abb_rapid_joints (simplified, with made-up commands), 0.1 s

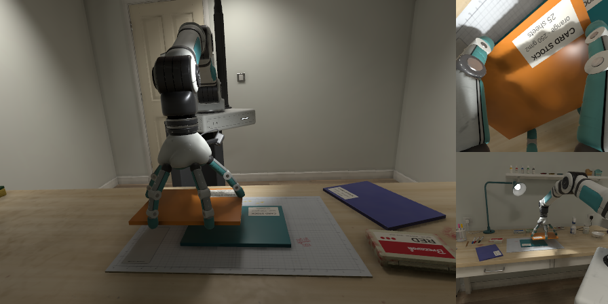R joints 40 59 55 0 66 6, 607 -452 67, -1 0 -100, 70 -71 0, 158, tips 0 -90 146, 102 -33 137, 51 70 146, -51 70 146, -102 -33 137. Torso joints 595. Camera 1007 -665 285, -75 61 -25, 64 77 -6
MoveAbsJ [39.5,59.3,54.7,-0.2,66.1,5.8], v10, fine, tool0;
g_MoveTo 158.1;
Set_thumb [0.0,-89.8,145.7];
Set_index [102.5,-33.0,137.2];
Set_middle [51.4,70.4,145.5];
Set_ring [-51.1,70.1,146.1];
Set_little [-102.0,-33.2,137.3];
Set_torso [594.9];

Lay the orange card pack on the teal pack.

MoveAbsJ [36.0,60.2,54.4,0.3,65.4,9.1], v300, fine, tool0;
g_MoveTo 145.2;
Set_thumb [0.0,-83.2,147.8];
Set_index [102.0,-32.7,137.5];
Set_middle [50.1,64.9,146.9];
Set_ring [-49.9,65.6,147.3];
Set_little [-101.7,-33.0,137.5];
